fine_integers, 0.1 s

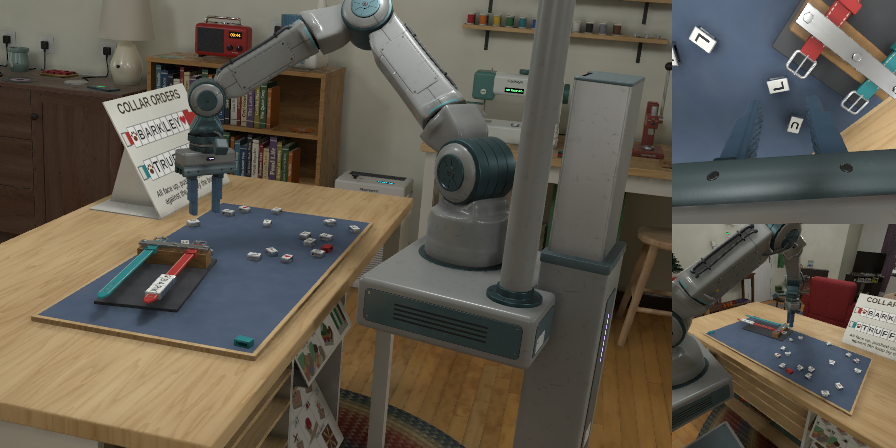R 579 53 117, 0 -1 -100, 50 86 -1, 38. Camera -403 1466 601, 42 -86 -28, -89 -45 6
57927,5318,11738,-8179,-30326,132,3799

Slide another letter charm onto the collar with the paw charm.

58615,3958,7127,-6928,-30647,133,3799
